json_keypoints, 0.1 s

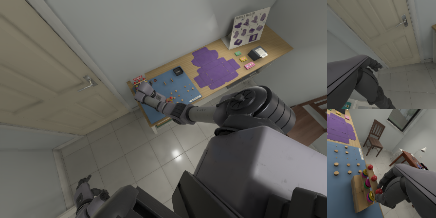R 383 -336 984, 0 0 -100, -98 -21 0, 11, tips 15 33 124, 22 60 125, 5 58 125, -12 43 56, -28 40 51. L 390 290 1165, 0 0 -100, -100 0 0, 96, tips 15 12 123, 26 -105 124, 5 -106 125, -16 -106 122, -40 -102 103. Base. Camera 187 -45 1861, 16 -27 -95, -86 -51 0
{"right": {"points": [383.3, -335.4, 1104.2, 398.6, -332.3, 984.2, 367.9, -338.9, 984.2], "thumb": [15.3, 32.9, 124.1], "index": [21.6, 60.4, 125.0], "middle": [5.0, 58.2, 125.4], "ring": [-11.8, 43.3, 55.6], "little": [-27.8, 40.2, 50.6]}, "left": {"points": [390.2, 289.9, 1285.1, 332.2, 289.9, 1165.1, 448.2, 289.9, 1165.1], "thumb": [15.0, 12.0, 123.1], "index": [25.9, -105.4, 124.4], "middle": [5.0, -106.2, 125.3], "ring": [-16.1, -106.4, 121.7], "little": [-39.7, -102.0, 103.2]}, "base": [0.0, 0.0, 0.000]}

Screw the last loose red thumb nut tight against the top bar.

{"right": {"points": [383.3, -335.4, 1104.2, 399.1, -331.4, 984.2, 367.4, -339.8, 984.2], "thumb": [15.4, 32.2, 124.1], "index": [21.6, 61.4, 125.1], "middle": [5.0, 59.1, 125.4], "ring": [-11.6, 43.5, 55.2], "little": [-27.5, 39.9, 51.0]}, "left": {"points": [390.1, 289.9, 1285.1, 332.0, 289.8, 1165.1, 448.0, 289.9, 1165.1]}, "base": [0.0, 0.1, 0.000]}
